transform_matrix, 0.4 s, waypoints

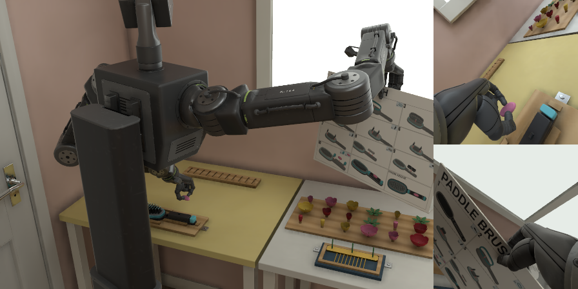R 558 -402 1328, 0 0 -100, 100 0 0, 0, tips 12 30 105, 16 42 105, 4 41 103, -11 38 102, -23 41 92. L 303 180 887, 1 -1 -100, -100 -3 0, 6, tips 14 -25 91, 15 -50 91, 5 -38 52, -9 -35 47, -18 -35 43. Base. Camera -708 -958 1758, 66 64 -40, 68 -73 -4
right matrix: 0.000 1.000 0.004 0.558 1.000 0.000 -0.002 -0.402 -0.002 0.004 -1.000 1.328; gripper: 0.000; thumb: 0.012 0.030 0.105; index: 0.016 0.042 0.105; middle: 0.004 0.041 0.103; ring: -0.011 0.038 0.102; little: -0.023 0.041 0.092
left matrix: 0.032 -0.999 0.005 0.303 -0.999 -0.032 -0.010 0.180 0.010 -0.005 -1.000 0.887; gripper: 0.006; thumb: 0.014 -0.025 0.091; index: 0.015 -0.050 0.091; middle: 0.005 -0.038 0.052; ring: -0.009 -0.035 0.047; little: -0.018 -0.035 0.043
base: 0.000 0.000 0.000

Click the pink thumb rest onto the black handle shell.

right matrix: 0.000 1.000 0.005 0.558 1.000 0.000 -0.004 -0.403 -0.004 0.005 -1.000 1.329; thumb: 0.012 0.045 0.098; index: 0.016 0.032 0.102; middle: 0.004 0.040 0.102; ring: -0.010 0.035 0.101
left matrix: 0.325 -0.946 0.003 0.265 -0.946 -0.325 -0.006 0.178 0.007 0.000 -1.000 0.866; gripper: 0.000; thumb: 0.015 -0.035 0.086; index: 0.017 -0.041 0.086; middle: 0.006 -0.038 0.052
base: 0.000 0.000 0.001
